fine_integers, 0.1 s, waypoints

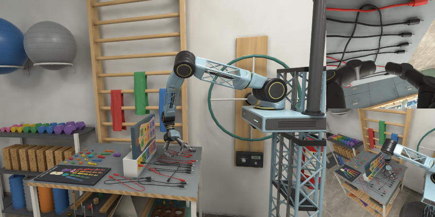R 604 -80 882, -17 48 -86, -96 12 26, 15, tips 0 -20 158, 30 125 156, 0 18 160, -30 122 159. Camera 542 1211 1394, 10 -98 -15, -99 -10 -4
60375,-8023,88192,-18298,22042,7447,1534,0,-2043,15774,3034,12515,15638,0,1822,15992,-3034,12191,15950

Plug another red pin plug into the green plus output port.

54518,-12607,87494,-26362,14566,7520,1659,0,-2022,15768,3034,12603,15627,0,1864,16007,-3034,12607,15536
